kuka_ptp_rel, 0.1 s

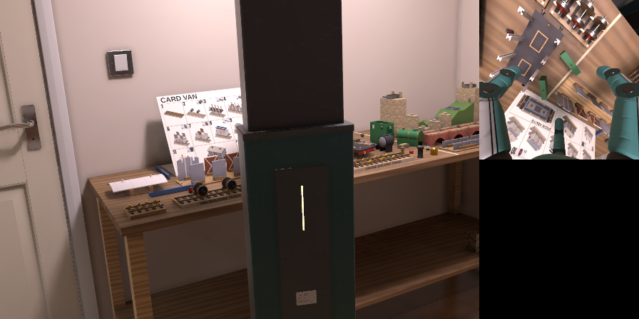R joints 9 12 111 -32 -97 -136, 451 -118 165, 0 0 -100, -43 90 0, 133, tips 0 -75 153, 65 37 153, -65 37 153. Torso joints 774. Base. Camera -1130 239 436, 97 -11 -24, -13 -99 -7

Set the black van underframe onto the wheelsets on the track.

PTP_REL {A1 -0.01, A2 -0.13, A3 0.29, A4 -0.01, A5 -0.09, A6 -0.05}
GRIP(133.7)
SET_base({forward 17.8, left -0.3, turn_left -2.24})
